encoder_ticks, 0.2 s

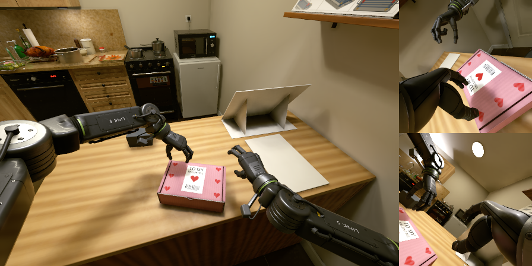R joints 16 58 -43 140 -22 -49 73, 477 -142 1034, 71 22 -67, 64 18 74, 52, tips 13 7 104, 20 72 105, 5 71 105, -8 34 55, -18 33 50. L joints 94 23 -111 68 -42 59 104, 559 45 973, 0 0 -100, 22 98 0, 53, tips 12 -7 104, 20 -72 105, 5 -73 105, -8 -33 56, -18 -33 50. Torso joints 756. Base. Head -4 39. Camera 140 -6 1437, 77 -5 -63, -7 -100 0
2230,2704,1564,3645,1802,1489,2875,52,13,7,104,20,72,105,5,71,105,-8,34,55,-18,33,50,3119,2314,789,2824,1573,2719,3237,53,12,-7,104,20,-72,105,5,-73,105,-8,-33,56,-18,-33,50,756,0,0,2048,2004,2492

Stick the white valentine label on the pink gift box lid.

2171,2802,1632,3652,1795,1547,2958,53,13,6,104,20,72,105,5,72,105,-8,34,55,-18,33,50,3146,2382,798,2828,1581,2786,3202,54,12,-7,105,20,-72,105,5,-73,105,-8,-34,56,-17,-33,50,756,0,0,2048,2004,2492
